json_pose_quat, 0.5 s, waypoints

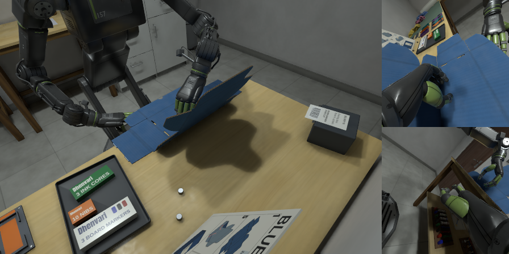R 266 -156 665, 21 27 -94, 40 85 33, 46, tips 51 87 76, 26 143 97, 4 153 102, -18 145 97, -18 39 54. L 489 0 812, -3 -1 -100, -18 98 0, 34, tips 15 -24 124, 21 -71 125, 4 -73 125, -13 -73 121, -27 -75 110. Base. Camera 965 -392 1327, -55 47 -70, 68 73 -5
{"right": {"position": [0.266, -0.156, 0.665], "rotation": [0.072, 0.221, 0.960, 0.158], "gripper": 0.046, "thumb": [0.051, 0.087, 0.076], "index": [0.026, 0.143, 0.097], "middle": [0.004, 0.153, 0.102], "ring": [-0.018, 0.145, 0.097], "little": [-0.018, 0.039, 0.054]}, "left": {"position": [0.489, 0.000, 0.812], "rotation": [0.014, 0.092, -0.996, 0.002], "gripper": 0.034, "thumb": [0.015, -0.024, 0.124], "index": [0.021, -0.071, 0.125], "middle": [0.004, -0.073, 0.125], "ring": [-0.013, -0.073, 0.121], "little": [-0.027, -0.075, 0.110]}, "base": [0.000, 0.000, 0.000]}

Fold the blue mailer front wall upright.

{"right": {"position": [0.289, -0.120, 0.671], "rotation": [0.072, 0.220, 0.960, 0.158], "gripper": 0.045, "thumb": [0.052, 0.087, 0.075], "middle": [0.005, 0.153, 0.102]}, "left": {"position": [0.491, 0.000, 0.799], "rotation": [0.012, 0.094, -0.996, 0.002], "gripper": 0.037, "thumb": [0.015, -0.021, 0.124], "index": [0.021, -0.073, 0.125], "little": [-0.027, -0.076, 0.110]}, "base": [0.000, 0.000, -0.001]}
